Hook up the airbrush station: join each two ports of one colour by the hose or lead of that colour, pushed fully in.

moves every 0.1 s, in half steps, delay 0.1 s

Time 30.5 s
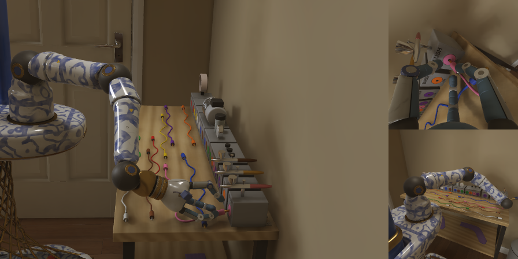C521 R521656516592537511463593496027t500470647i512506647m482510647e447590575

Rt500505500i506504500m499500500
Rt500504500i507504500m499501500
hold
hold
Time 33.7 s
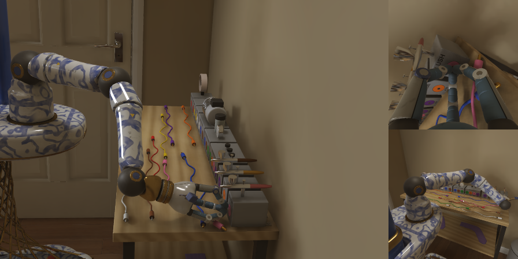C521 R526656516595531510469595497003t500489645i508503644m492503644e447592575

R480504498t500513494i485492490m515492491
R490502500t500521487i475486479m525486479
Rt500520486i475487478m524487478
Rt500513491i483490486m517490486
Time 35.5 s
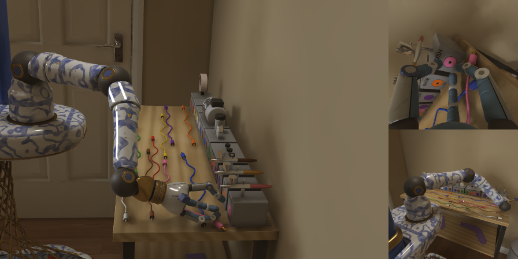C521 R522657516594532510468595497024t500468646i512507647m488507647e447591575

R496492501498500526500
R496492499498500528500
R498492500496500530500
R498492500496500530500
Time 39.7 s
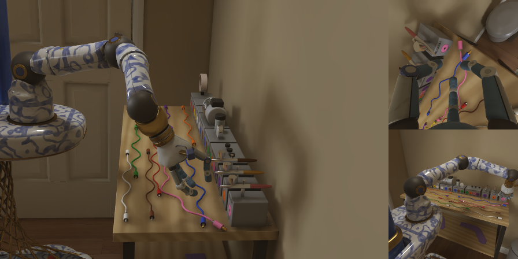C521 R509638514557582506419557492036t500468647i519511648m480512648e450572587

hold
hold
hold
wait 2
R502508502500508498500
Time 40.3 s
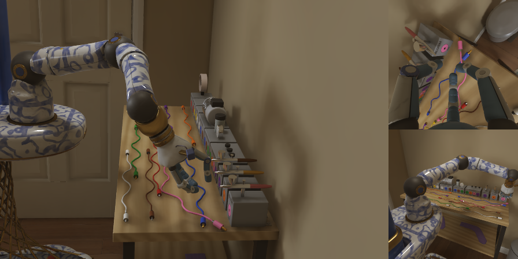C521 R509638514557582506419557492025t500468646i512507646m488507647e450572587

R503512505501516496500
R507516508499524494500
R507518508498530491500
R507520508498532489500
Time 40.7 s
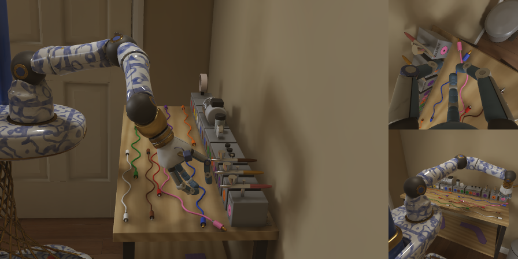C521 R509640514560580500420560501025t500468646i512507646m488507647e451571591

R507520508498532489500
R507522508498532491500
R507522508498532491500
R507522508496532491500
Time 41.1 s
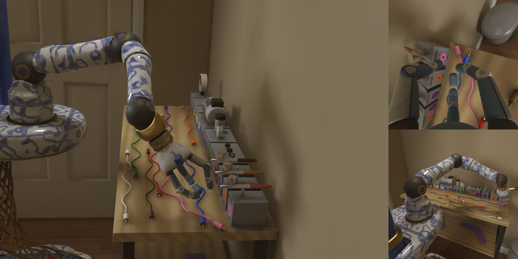C521 R511643515564575484427566519025t500468646i512507646m488507647e453571601

R507520508495534493500e507506553
R507520508495534493500e507512553
R507520508494532491500
R507520506493530492500
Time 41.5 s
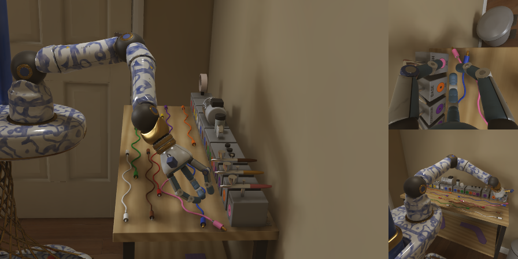C521 R513647517562570466439571534025t500468646i512507646m488507647e455573611

R507520506493530494500
R509518506495524495500
R507518506497516497500
R503512503
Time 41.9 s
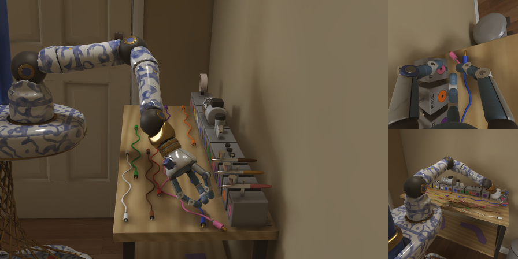C521 R514651517557565451451576543025t500468646i512507646m488507647e455577619

R502506502498502500500
hold
hold
R485502505500492500500
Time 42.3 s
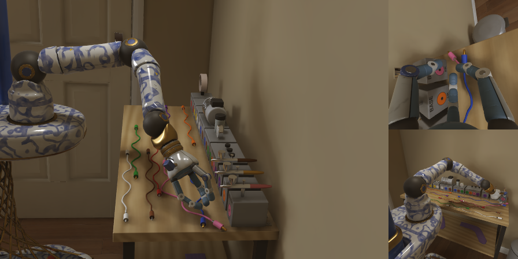C521 R515652518556565448452576544025t500468646i512507646m488507647e456578621

R469502510500484500500
R458502516500476498500
R451502518502470498500
R449500518502470500500
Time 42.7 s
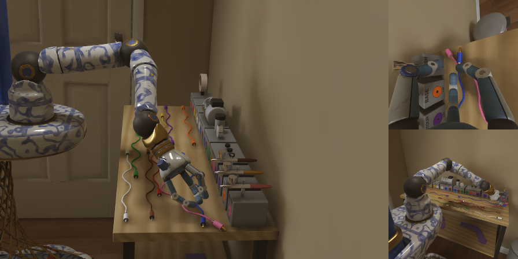C521 R509652520561564454448577538024t500468646i512507646m488507647e456580622

R451500518500472500500
R460502516500478498500
R467502511502484500500
R480502506502492500500
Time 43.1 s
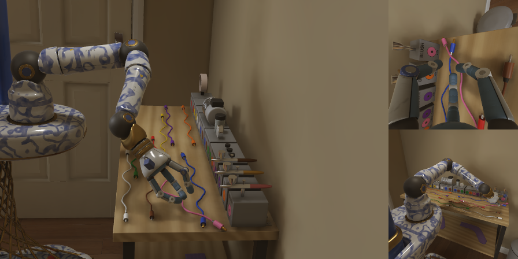C521 R499652524569564467442577527024t500468646i512507646m488507647e456579620

hold
hold
hold
R501502504500506500500
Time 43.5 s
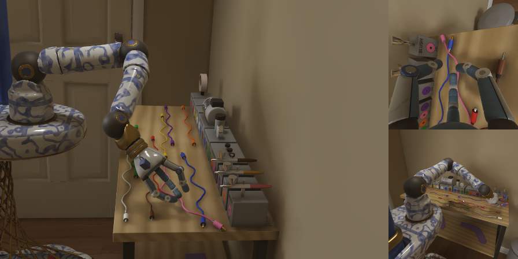C521 R497652525570564470441577526024t500468646i512507646m488507647e456579619

R500502508500514500500
R499504514500522502500
R497504516500524502500
R497502516500520500500
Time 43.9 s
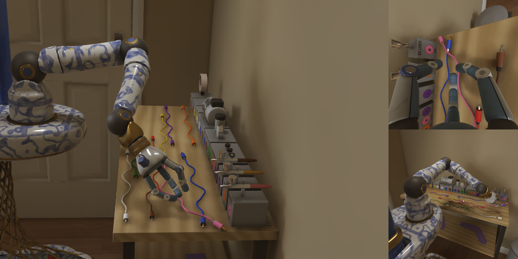C521 R497652527566565462444576533024t500468646i512507646m488507647e455578624

R499502514500514500500
R500502510
R499502504
hold
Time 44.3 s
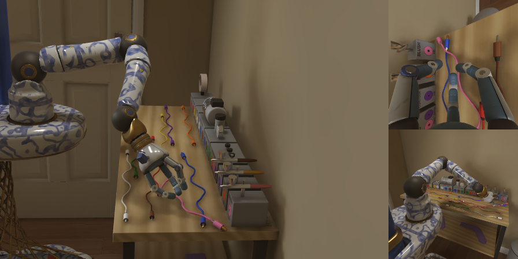C521 R496652530563565457447576537024t500468646i512507646m488507647e454576630

hold
R517510489498504500500
R536518477498508500500
R543524470500510500500e506514481
R541524470500510500500e507516479
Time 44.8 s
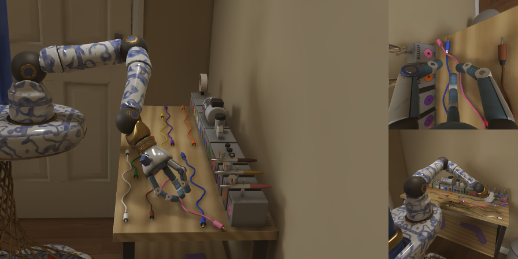C521 R500654527562564454448577538024t500468646i512507646m488507647e454578629

R536528475500510500500
R529532480500508500500
R517530489498504500500
R507524495
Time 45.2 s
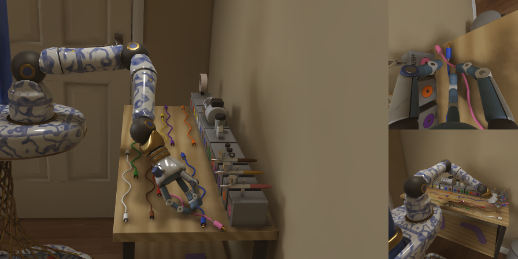C521 R508660521558565451451576542024t500468646i512507646m488507647e456583624

hold
Ri499502501m500502501
R500508500i499504502m500504501
Ri500506503m500506502
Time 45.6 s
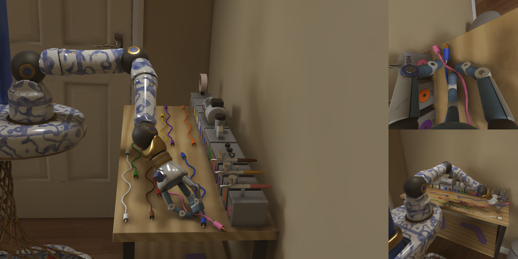C521 R508662521558564450452577542022t500468646i512505646m488505646e456586623

Ri500508503m500509502
Ri501511503m500510502
Ri493505501m508504500
R502510500i489502499m512502499
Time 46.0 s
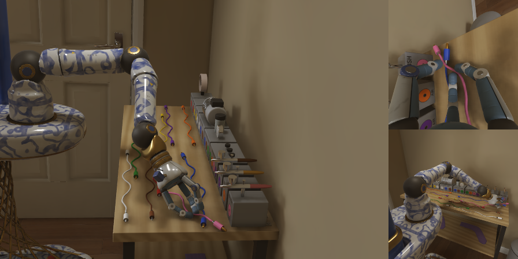C521 R508661521558564449452577542022t500468646i511505647m488506647e456586623

Ri487501498
Ri485500494
Ri484499491
Ri486501493m509503498
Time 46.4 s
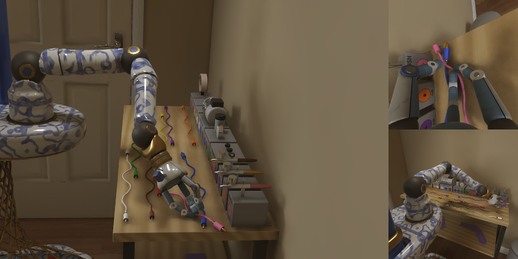C521 R508662521558564449452577542017t500468646i507504648m492504648e456586624

hold
hold
hold
hold
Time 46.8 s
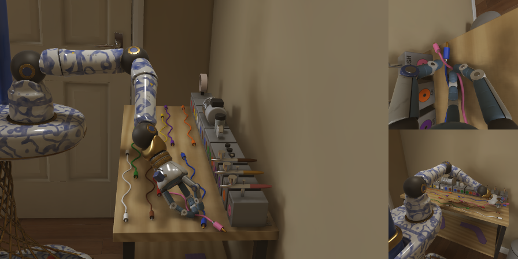C521 R508662521558564449452577542017t500468646i508504648m493504648e456586624

R495486503502504500500
R490466508502508500500
R481454514500510500500i498498497
R473458519500512500500
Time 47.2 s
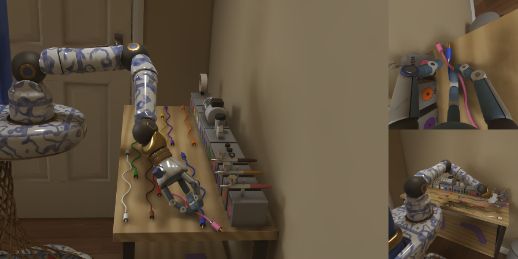C521 R507658521557564448453577544019t500468646i508506648m493507649e456582625

R464478525500512500500
R455498531500510502500i495497497
R454510533500510502500
R456518532500512500500
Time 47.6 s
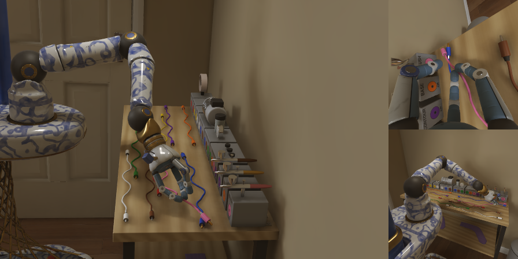C521 R500652527552564444456577547019t500468646i511506648m495506648e453575633

R464532525500512500500
R476542517500510500500
R488538510500506500500
R493528505500504502500
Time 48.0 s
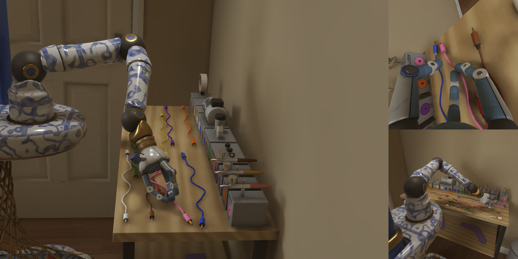C521 R492658532548564440461577551019t500468646i511506648m495506648e452580641

hold
R500506500
Rm507502498
Rm508502498
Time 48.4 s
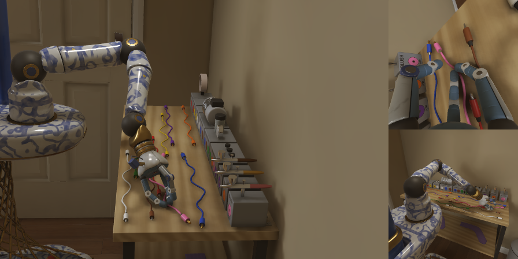C521 R491661533546564439461577551018t500468646i511505648m495505648e452582642

Ri507505499m494504500
Rm493504500
Ri506506499m493504500
Ri506507499m493504500
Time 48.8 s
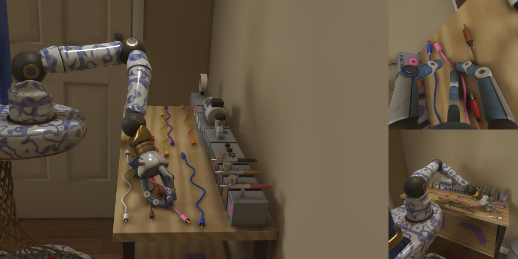C521 R491661533546564439461576551022t500468646i515506646m494506647e452582642

Ri505509498m493505499
Ri504510498m494506499
Ri506511500m494507499
Ri510514503m491509501
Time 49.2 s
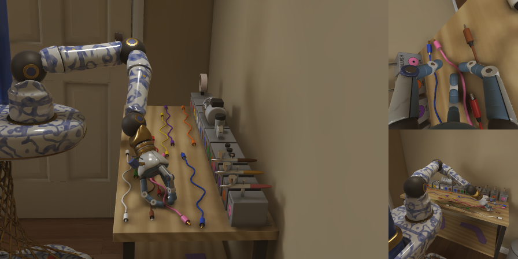C521 R491661533546564439461577551030t500468646i518510643m488509645e452582642

Ri513515504m488511504
hold
hold
Ri515507504m483510504
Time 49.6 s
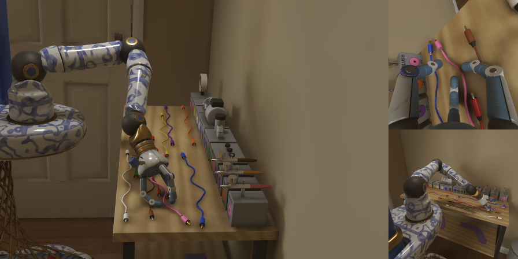C521 R491660533546564439461577551038t500468646i523514643m482513645e452582642

Ri518507503
R500512500i518507503m484511504
Ri516511502m486515503
Ri511515502m488518503
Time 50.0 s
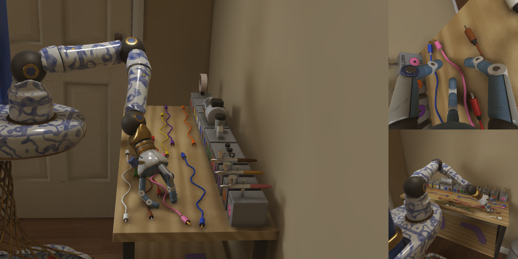C521 R491660533546564439461577551048t500468646i533514645m476512646e452581642

R502512500500500500500i506518502m490521502
R497506505502500500500
R488492520507500506500
R479474532516500512500
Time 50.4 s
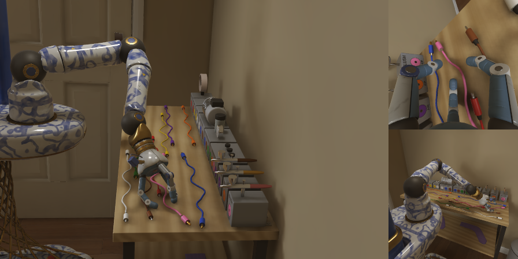C521 R491660533546564439462577551053t500468646i536517645m473516647e452581642

R474454537525500518500
R474442533526500520500i493490500m500491501
R480448526521498517500i492488500m502487499e422334408
R490458516514498511500m502490499e428378415
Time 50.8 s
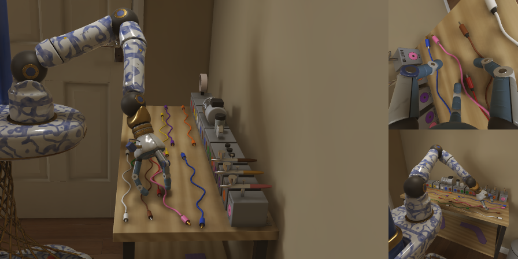C521 R485651540538577449454564562067t500468646i539528647m466529649e444553633

R497476505m501497498e452430445
Ri499499500e477470475
hold
Rm499500500
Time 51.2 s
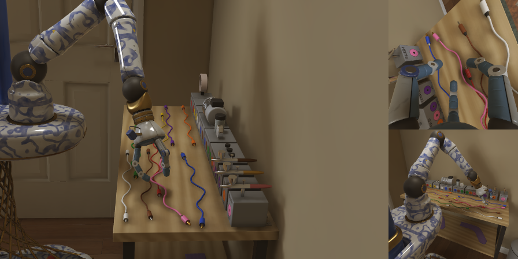C521 R484645542535582454451558565055t500468646i532519647m468519647e435538623

hold
hold
R496508501
hold
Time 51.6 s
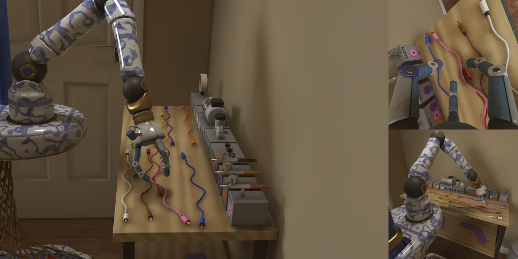C521 R484645542534582454451557565056t500468646i532519647m468519647e435538622

hold
hold
Ri493495502m507495502
Ri493496502
Ri492495502m508495502
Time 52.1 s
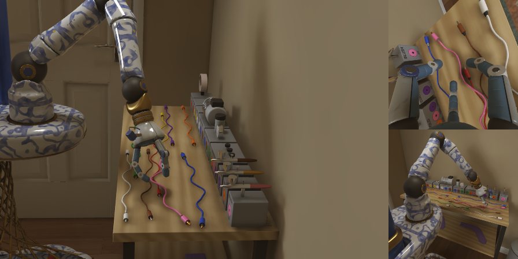C521 R484645542534582454451557565054t500468646i531518647m469518648e435538623

Ri490494500m510494500
Ri489494498m511494498
Ri488493497m512493497
hold
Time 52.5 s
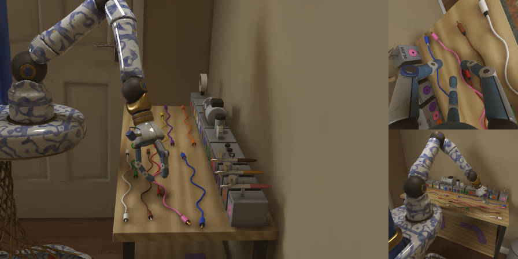C521 R484645542534582454451557565036t500468646i520511649m480511649e435538623

hold
hold
hold
R510514482493504494500
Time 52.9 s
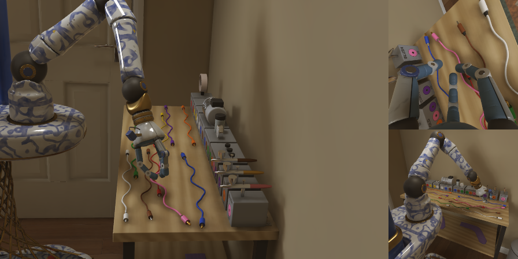C521 R484645542534582454451557565024t500468646i512507646m488507646e435538623

R523524458486508489500
R537528442479512485500
R544526436473514482500
R539522443477510485500
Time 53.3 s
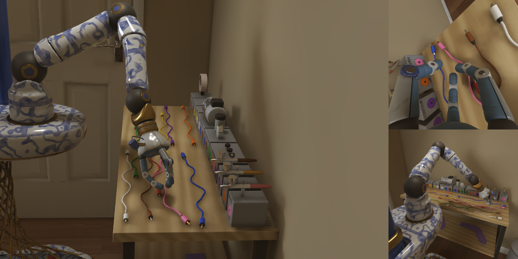C521 R489650533537573443460568561023t500468646i511507646m488507646e444552629

R530518457484506490500
R515512477491504494500
hold
hold
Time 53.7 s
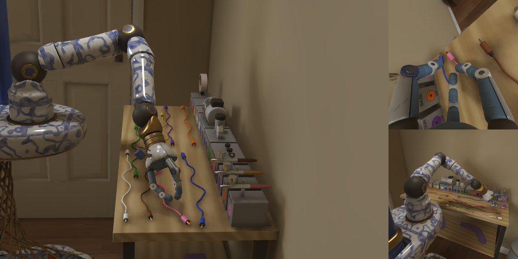C521 R495652525539565434467576556023t500468646i511507646m488507646e451570634

hold
hold
R500502500
R500500498
R502498498
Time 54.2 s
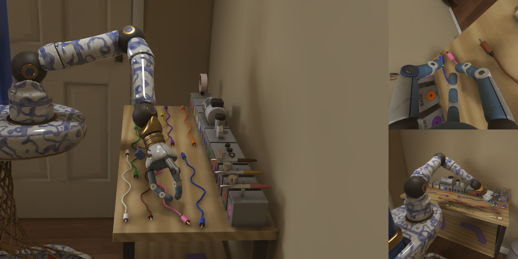C521 R495652525539565434467576556023t500468646i511507646m488507646e451571634

hold
hold
R514516484
R525528469498502500500
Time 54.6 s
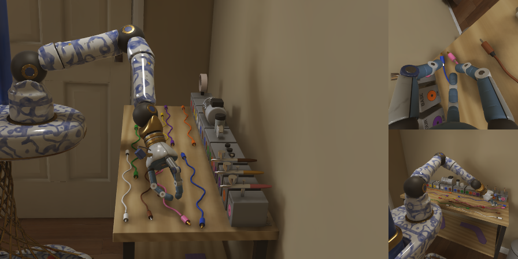C521 R496652525539565434467576556023t500468646i511507646m488507646e451570633

R526538463
R523540470500502500500
R512536482
R504526491
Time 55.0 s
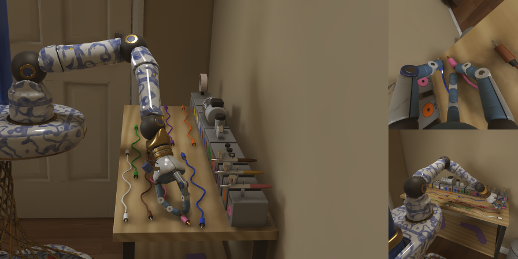C521 R501660518538564433468576556023t500468646i511507646m488507646e455576626

R502516498
hold
R500506500i501503501m499503501
Ri501505502m498504502
